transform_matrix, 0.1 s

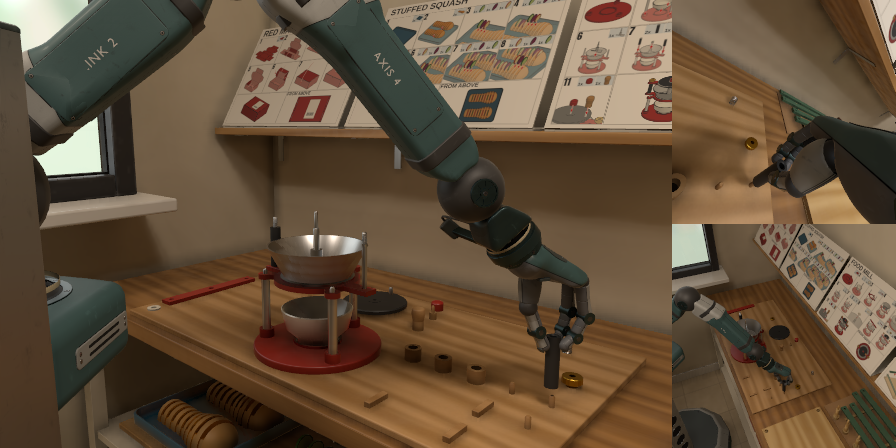R 226 -610 104, 2 -7 -100, 24 -97 7, 9, tips 15 33 124, 24 58 126, 6 57 125. Base. Camera -472 -366 382, 98 4 -18, 4 -100 0
matrix: 0.971 0.237 0.018 0.226 0.238 -0.969 -0.069 -0.610 0.002 0.071 -0.997 0.104; gripper: 0.009; thumb: 0.015 0.033 0.124; index: 0.024 0.058 0.126; middle: 0.006 0.057 0.125
base: 0.000 0.000 0.000

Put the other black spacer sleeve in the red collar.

matrix: 0.963 0.268 0.018 0.239 0.268 -0.961 -0.064 -0.586 0.000 0.066 -0.998 0.133; gripper: 0.000; thumb: 0.017 0.046 0.120; index: 0.022 0.050 0.123; middle: 0.006 0.052 0.123
